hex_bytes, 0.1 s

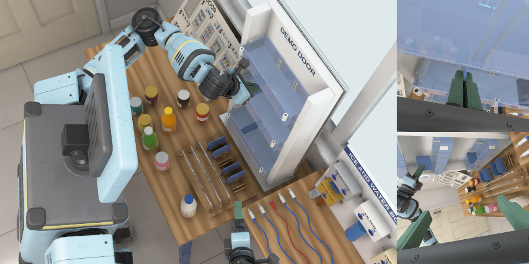R 163 1290 342, 3 46 89, 15 88 -46, 110. L 227 1280 777, 68 65 35, 46 0 -89, 3. Base. Camera 1712, 3 90 43, 100 -4 0

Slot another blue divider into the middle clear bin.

8008008008008008000008027F781F800800800FFF800800800
